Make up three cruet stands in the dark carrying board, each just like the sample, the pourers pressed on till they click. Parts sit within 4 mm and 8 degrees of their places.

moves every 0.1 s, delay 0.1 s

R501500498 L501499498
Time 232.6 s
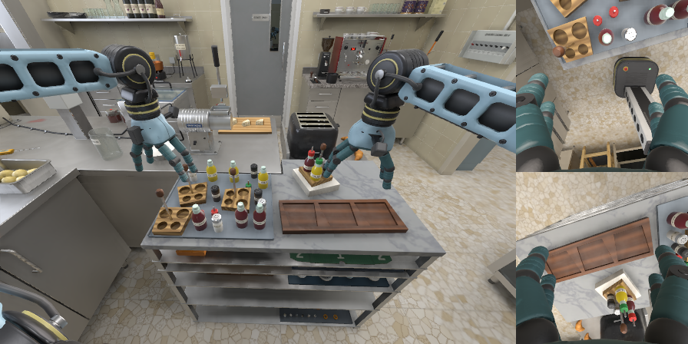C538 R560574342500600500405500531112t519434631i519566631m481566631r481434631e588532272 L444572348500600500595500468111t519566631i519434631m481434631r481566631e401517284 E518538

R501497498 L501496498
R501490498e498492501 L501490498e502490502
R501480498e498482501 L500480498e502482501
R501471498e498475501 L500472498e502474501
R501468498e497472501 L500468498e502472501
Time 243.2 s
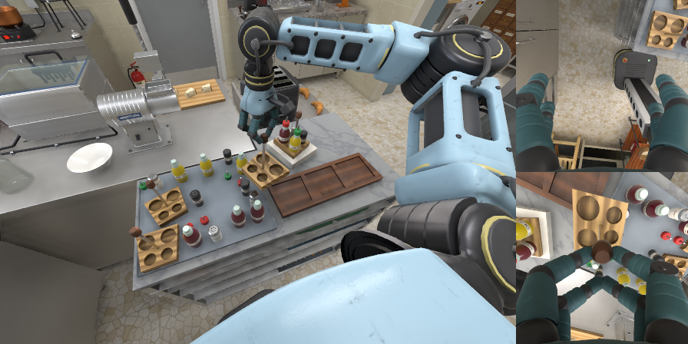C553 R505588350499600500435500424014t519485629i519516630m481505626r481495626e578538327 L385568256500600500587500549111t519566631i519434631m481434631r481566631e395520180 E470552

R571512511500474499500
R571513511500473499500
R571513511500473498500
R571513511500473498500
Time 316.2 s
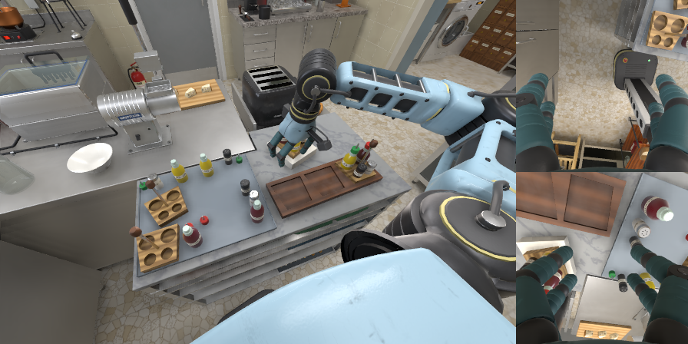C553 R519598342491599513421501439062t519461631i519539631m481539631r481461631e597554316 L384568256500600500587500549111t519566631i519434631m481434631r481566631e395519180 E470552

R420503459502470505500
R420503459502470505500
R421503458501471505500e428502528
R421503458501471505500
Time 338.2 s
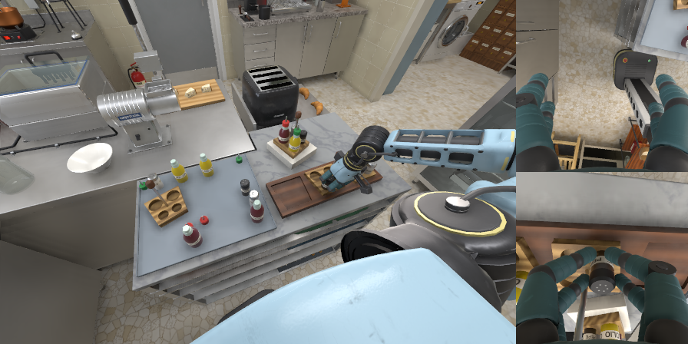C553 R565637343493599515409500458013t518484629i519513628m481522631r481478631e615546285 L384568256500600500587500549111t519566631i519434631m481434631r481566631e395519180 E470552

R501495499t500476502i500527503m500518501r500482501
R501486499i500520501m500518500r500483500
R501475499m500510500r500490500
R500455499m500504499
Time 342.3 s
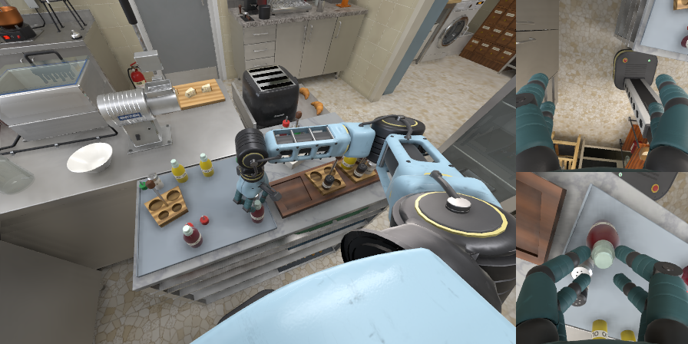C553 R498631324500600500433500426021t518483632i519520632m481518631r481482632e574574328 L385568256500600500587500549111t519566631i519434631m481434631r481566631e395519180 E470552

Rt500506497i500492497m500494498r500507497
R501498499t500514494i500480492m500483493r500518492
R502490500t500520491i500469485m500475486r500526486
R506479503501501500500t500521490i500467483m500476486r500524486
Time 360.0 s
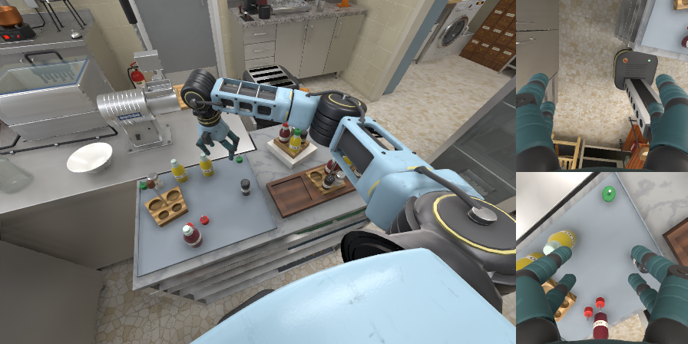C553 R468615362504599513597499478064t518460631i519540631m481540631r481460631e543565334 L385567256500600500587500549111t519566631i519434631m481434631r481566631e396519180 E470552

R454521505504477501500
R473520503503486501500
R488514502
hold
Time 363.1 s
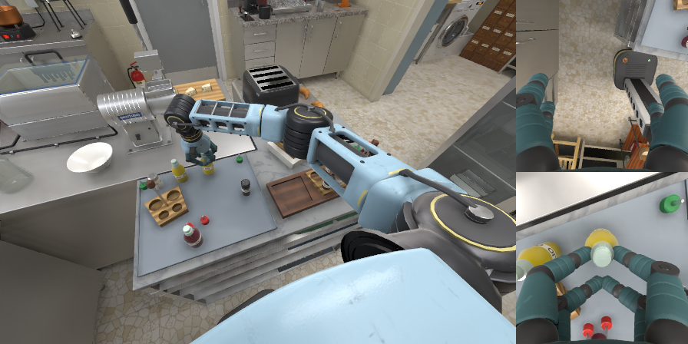C553 R455627364499598518600500501017t518484630i519517630m481505626r481495626e529569330 L385567256500600500587500549111t519566631i519434631m481434631r481566631e396519180 E470552

R573486498499537500500
R577493498499541500500
R578496498499542499500
R578497497499543499500
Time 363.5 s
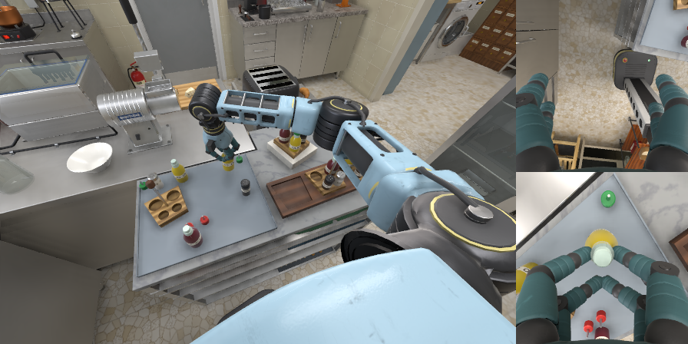C553 R479621363506599516591502459017t518484630i519517631m481505626r481495627e552568333 L385567256500600500587500549111t519566631i519434631m481434631r481566631e395519180 E470552

R578498497499543499500
R578498497500543499500
R578498497499543499500
R578498497499542499500
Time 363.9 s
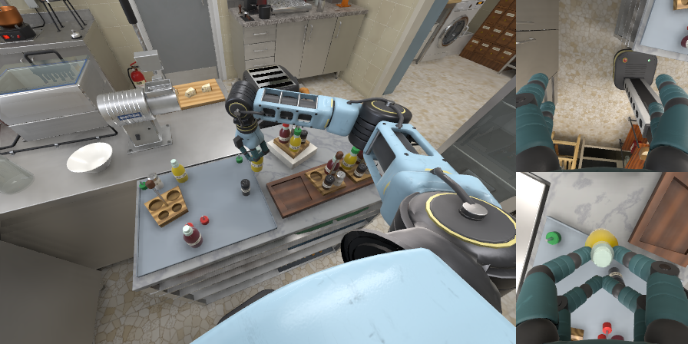C553 R504621362512599511562501422017t518484630i519517631m481505626r481495627e572567330 L385567256500600500587500549111t519566631i519434631m481434631r481566631e395519180 E470552

R578497497499543499500
R578498497499543499500
R578497498499542499500
R575498498499540499500t500519492i500469484r500517490
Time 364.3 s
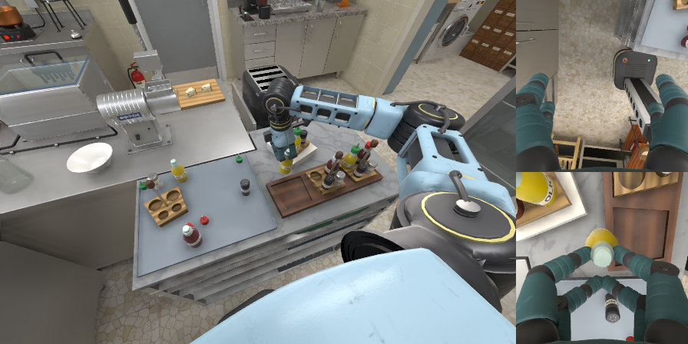C553 R529620361516599504519500402017t518484630i519517631m481505626r481495627e590564321 L385567256500600500587500549111t519566631i519434631m481434631r481566631e395519180 E470552

R569499498500536499500
R551504497500526499500
R532508498500516499500
R515508498
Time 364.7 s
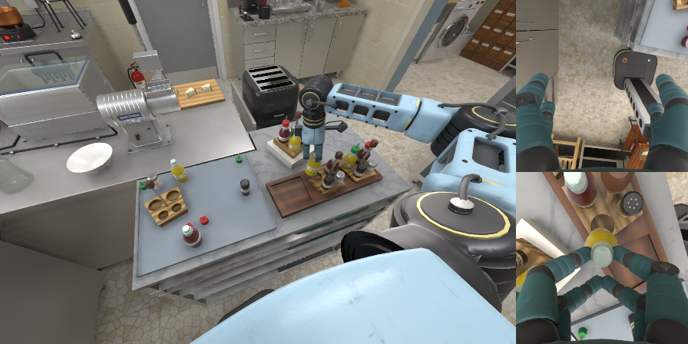C553 R548621360516599497484500401017t518484630i519517631m481505626r481495627e599560314 L384567256500600500587500549111t519566631i519434631m481434631r481566631e395519180 E470552

hold
R502501499
hold
hold
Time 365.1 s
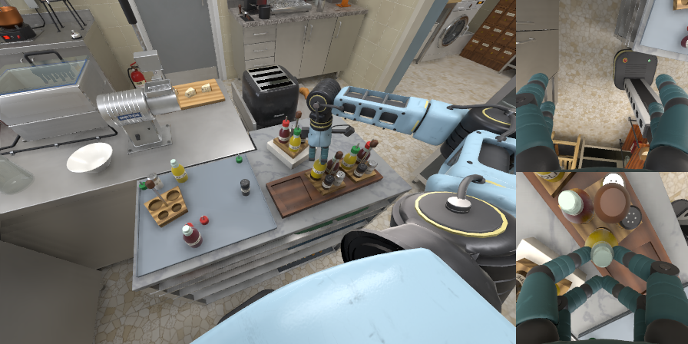C553 R552623360517599496478500402017t518484630i519517631m481505626r481495627e600560312 L384567256500600500587500549111t519566631i519434631m481434631r481566631e395519180 E470552

hold
hold
hold
R498499498
hold
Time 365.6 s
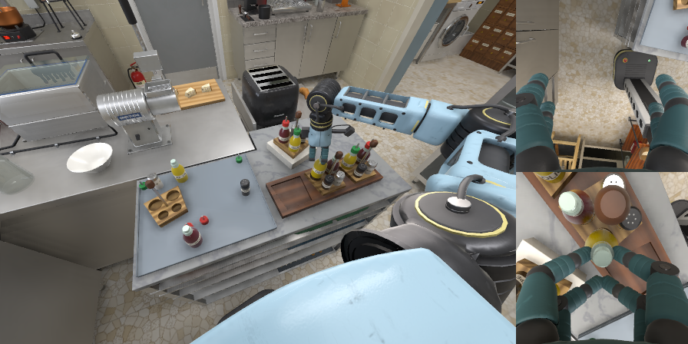C553 R552623360517599496478500402017t518484630i519517631m481505626r481495627e600560312 L384567256500600500587500549111t519566631i519434631m481434631r481566631e395519180 E470552

hold
hold
hold
R501500499
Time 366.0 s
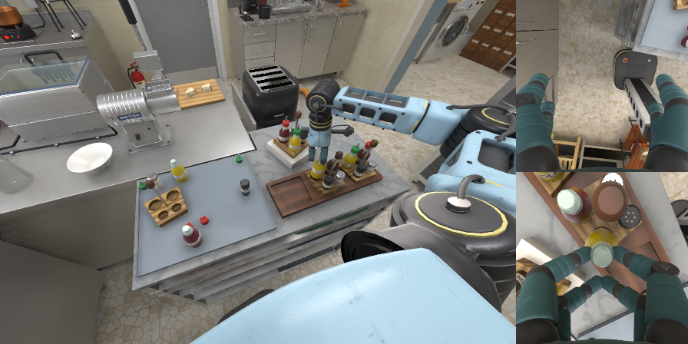C553 R551623360517599496478500402017t518484630i519517631m481505626r481495627e600560312 L385567256500600500587500549111t519566631i519434631m481434631r481566631e395519180 E470552

R501502498
R501505497
R501506497
R501506498
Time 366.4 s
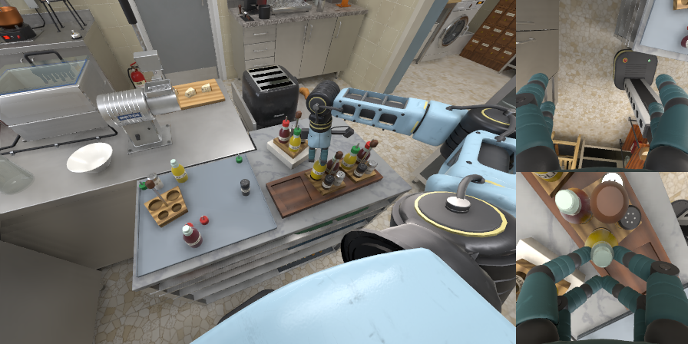C553 R552624359517598496478500402017t518484630i519517631m481505626r481495627e600560312 L385567256500600500587500549111t519566631i519434631m481434631r481566631e395519180 E470552

R500506499
R500506499
R500507499
R500507499
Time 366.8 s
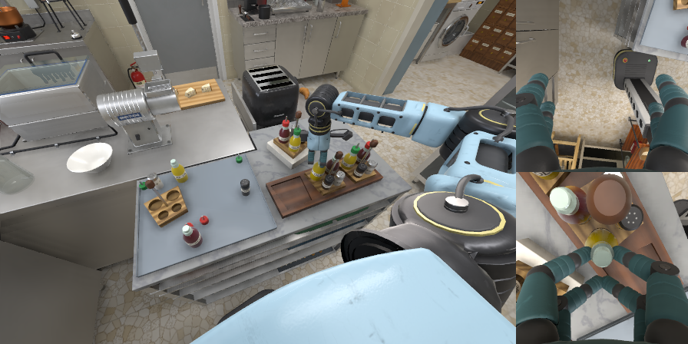C553 R552627359517598496478500402017t518484630i519517631m481505626r481495627e600560312 L384567256500600500587500549111t519566631i519434631m481434631r481566631e395519180 E470552

R500507499
R500506498
R501504498
hold
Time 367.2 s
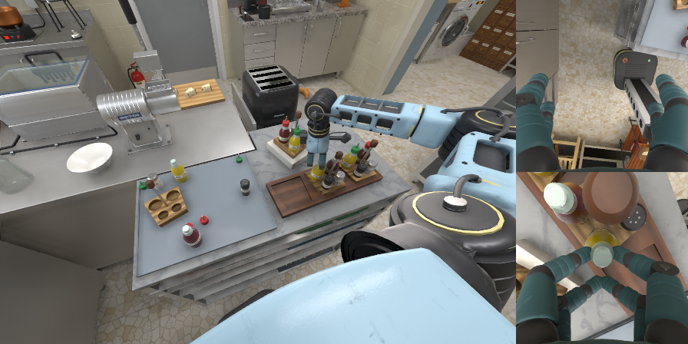C553 R552629359517599496478500402017t518484630i519517631m481505626r481495627e600561313 L385567256500600500587500549111t519566631i519434631m481434631r481566631e395519180 E470552

R500500499
R500500499
Ri500469483
hold
Rt500512496i500480491m500490494r500510494
Rt500502499i500496499m500498499r500502499
R500498499t500498500i500502500m500502500r500498500
R500497499t500497500i500504500m500504500r500496500
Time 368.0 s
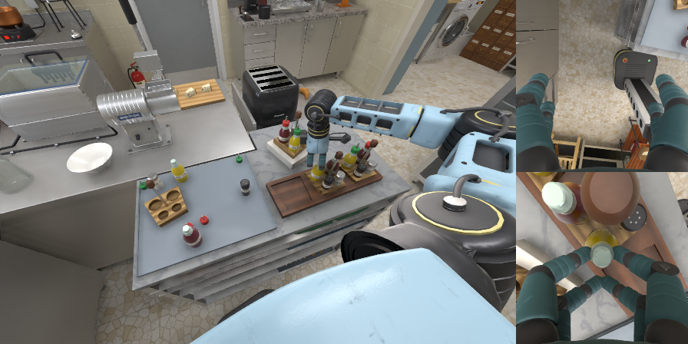C553 R552629359517598496478500402019t518482630i519518631m481506627r481494627e600561313 L385567256500600500587500549111t519566631i519434631m481434631r481566631e395519180 E470552

R501493499t500493500i500508500m500511501r500488501
R501485499t500478501i500521500m500526504r500474504
R498477500500499500500t500476500i500521500m500529504r500471504
R490471502500497501500t500484500i500516500m500524503r500476503
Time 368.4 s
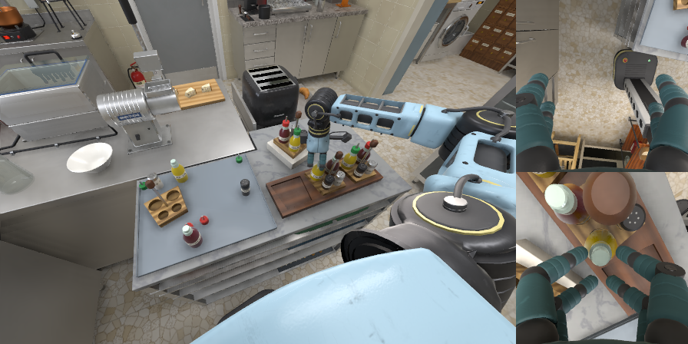C553 R552627359517598496478500402035t518474631i519526631m481516628r481484628e600560312 L385567256500600500587500549111t519566631i519434631m481434631r481566631e395519180 E470552

R478474505500491501500t500495500m500515501
R463485509500480502500r500493500
R451499512500471503500r500496500
R444509514500465504500e466513526
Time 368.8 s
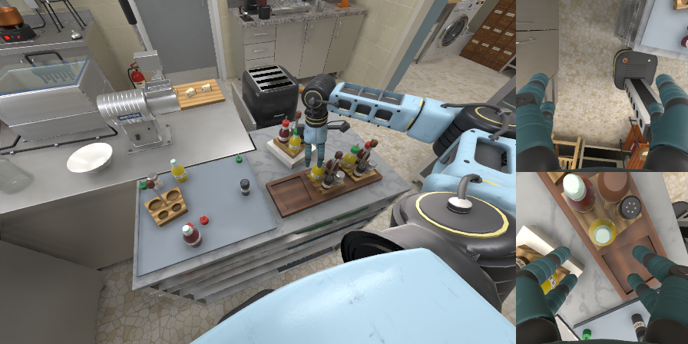C553 R546619361516599498487500401066t518458631i519541631m481540631r481461631e597561315 L384567256500600500587500549111t519566631i519434631m481434631r481566631e395519180 E470552

R442513514500462505500
R442515514500461505500
R442516514499461505500
R442516515499461504500
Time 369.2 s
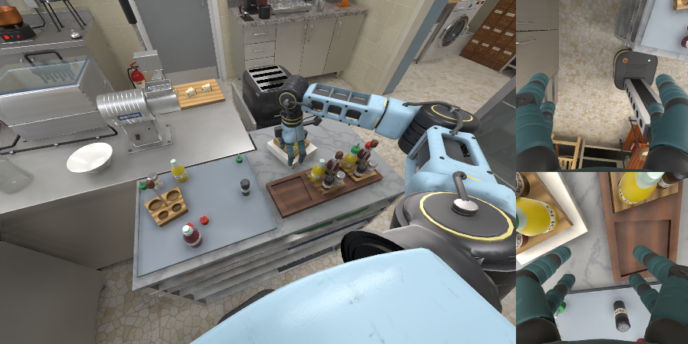C553 R528623366512599502527499404066t518459631i519541631m481541631r481459631e586565323 L385567256500600500587500549111t519566631i519434631m481434631r481566631e395519180 E470552

R442517515499461504500
R442516515499461504500
R443517515498461504500
R443516515497461504500
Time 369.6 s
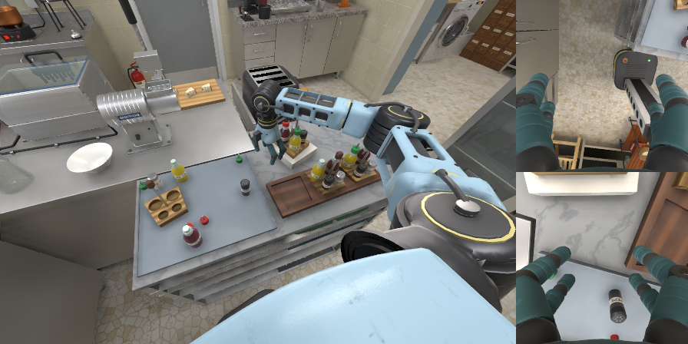C553 R506629372505600504570499428066t518459631i519541631m481541631r481459631e567570331 L385567256500600500587500549111t519566631i519434631m481434631r481566631e395519180 E470552

R444516515497462503500
R445516515498464503500
R452517512498469502500
R467517509499478502500
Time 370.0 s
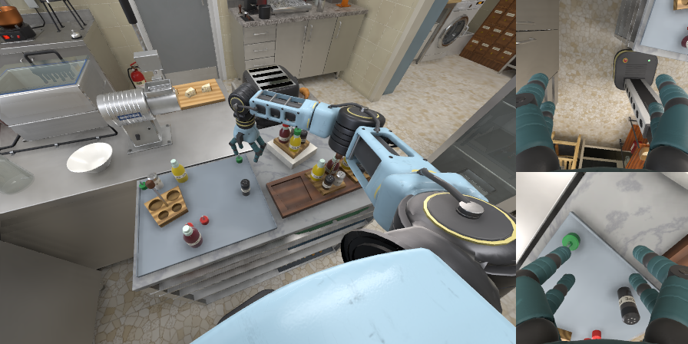C553 R490634377502600501591499459066t518459631i519541631m481541631r481459631e552572333 L385567256500600500587500549111t519566631i519434631m481434631r481566631e395519180 E470552

R482515505500487502500
R494511502
R499505500501498501500
hold
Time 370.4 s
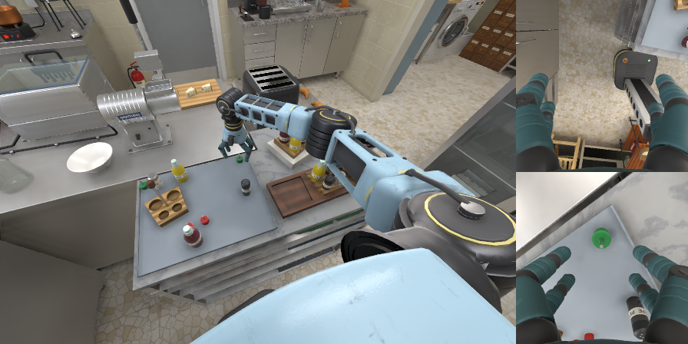C553 R482639379500600499597500478066t518459631i519541631m481541631r481459631e541573332 L385567256500600500587500549111t519566631i519434631m481434631r481566631e396519180 E470552

hold
hold
R501514500t500503500i500496500m500497500r500503500
R502526500t500512500i500488500m500488500r500512500
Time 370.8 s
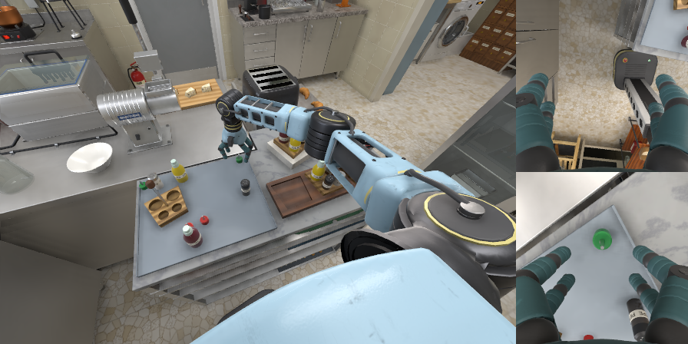C553 R481639379500600500598500478066t518459631i519541631m481541631r481459631e541573332 L385567256500600500587500549111t519566631i519434631m481434631r481566631e395519180 E470552

R503532499i500488500
R502526499t500512500i500488500m500488500r500512500
R502515499t500512500i500488500m500488500r500512500
R501507499t500512500i500488500m500488500r500513500
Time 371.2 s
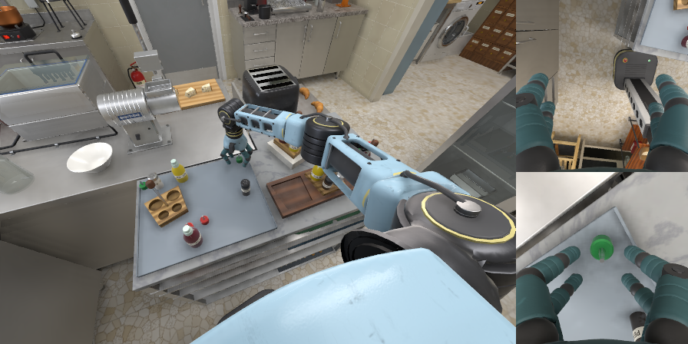C553 R481648380500600500598500478044t518470631i519530631m481530631r481469631e538577330 L385567256500600500587500549111t519566631i519434631m481434631r481566631e395519180 E470552

Rt500512500i500488500m500487500r500513500
Rt500503499i500496499m500495499r500505499
Rt500506498i500490497m500490497r500509497
R502498499t500510495i500482493m500486493r500514493
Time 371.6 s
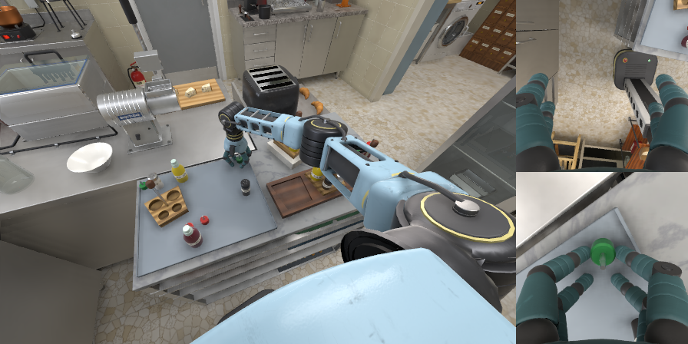C553 R481650380500600500598500478024t518481632i519521632m481518631r481482631e538577330 L385567256500600500587500549111t519566631i519434631m481434631r481566631e395519180 E470552

R504490499500501500500t500513495i500480492m500484493r500517493
R509480497500504500500t500514495i500480492m500487494
R525469492500513500500m500493497
R544463487500523500500i500480492m500494498
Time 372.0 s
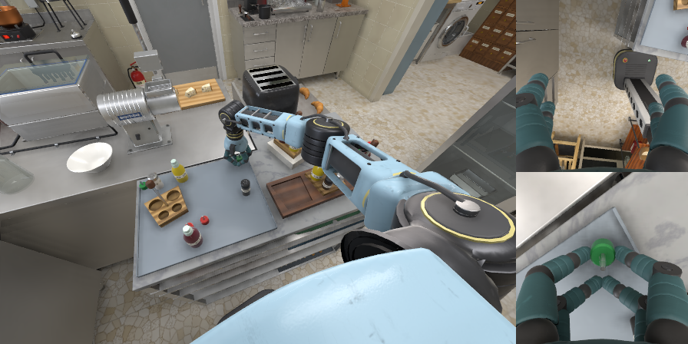C553 R482647379500600500597500477021t518482630i519520631m481506626r481494626e540577330 L385567256500600500587500549111t519566631i519434631m481434631r481566631e396519180 E470552

R561462482500532500500
R571464480499537500500
R575467478499540500500
R576468478499541500500
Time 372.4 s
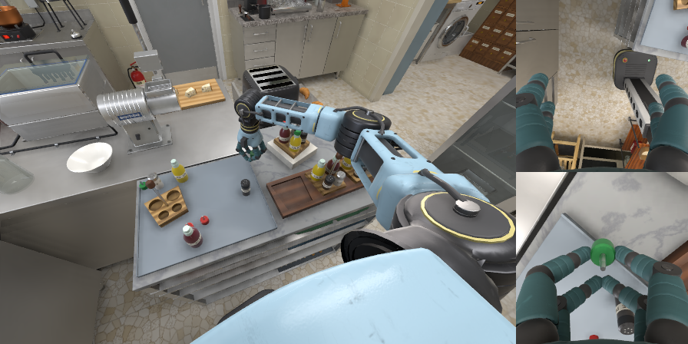C553 R498636375499600501586501449021t518483630i519520631m481506627r481494627e562573331 L385567255500600500587500549111t519566631i519434631m481434631r481566631e395519180 E470552

R575468477499541500500
R575468478499541500500
R575468477498541500500
R574469478498541499500
